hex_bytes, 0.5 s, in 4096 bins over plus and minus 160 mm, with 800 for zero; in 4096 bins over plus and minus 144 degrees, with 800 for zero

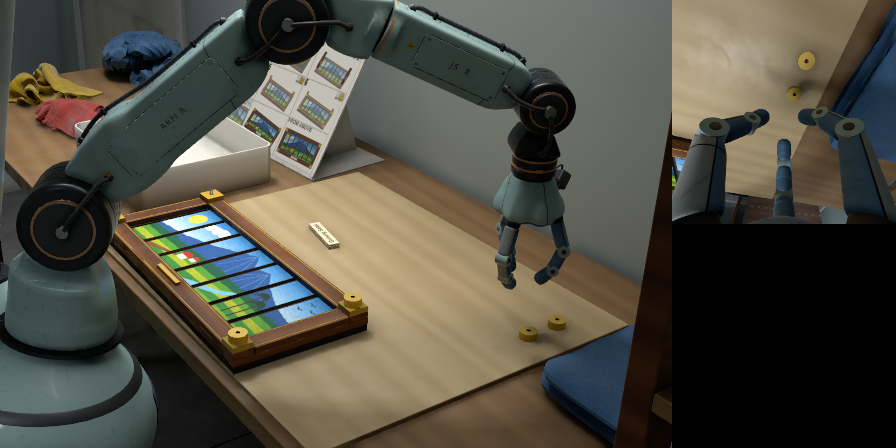R 270 647 1211, -1 100 0, 35 0 -94, 39, tips 0 -28 146, 24 13 147, -24 14 146. Base. Camera 1561, 1 43 90, 100 -2 0

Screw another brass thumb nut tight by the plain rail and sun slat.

8DA86EAB58007FF7EAB99800800800800800800800800800800800800
